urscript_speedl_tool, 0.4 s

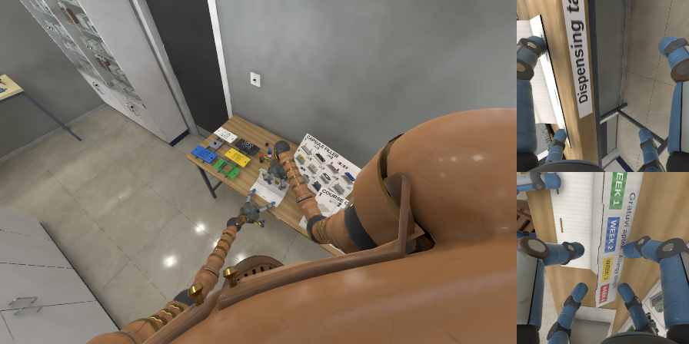R 122 945 547, 2 100 -9, 97 1 25, 80, tips 0 -50 179, 51 2 178, 0 50 179, -50 0 179. L 5 1102 442, 48 61 63, 31 56 -77, 195, tips 0 110 179, 110 0 179, 0 -110 178, -110 0 179. Base. Head -25 57. Camera 1853, 0 84 54, 100 0 0

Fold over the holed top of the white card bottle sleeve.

speedl(in_tool([-0.013, -0.017, -0.004, 0.00, 0.00, 0.00]), a=5) # right
rq_move(150) # right
set_thumb([0.000, 0.000, 0.000]) # right
set_index([-0.002, -0.005, 0.000]) # right
set_middle([0.000, 0.000, 0.000]) # right
set_ring([0.000, 0.000, 0.000]) # right
speedl(in_tool([0.000, 0.000, 0.000, 0.00, 0.00, 0.00]), a=5) # left
rq_move(14) # left
set_thumb([0.000, 0.000, 0.000]) # left
set_index([0.000, 0.000, 0.000]) # left
set_middle([0.000, 0.000, 0.000]) # left
set_ring([0.000, 0.000, 0.000]) # left
set_base([0.000, 0.000, 0.000])
set_head([0.00, 0.00])
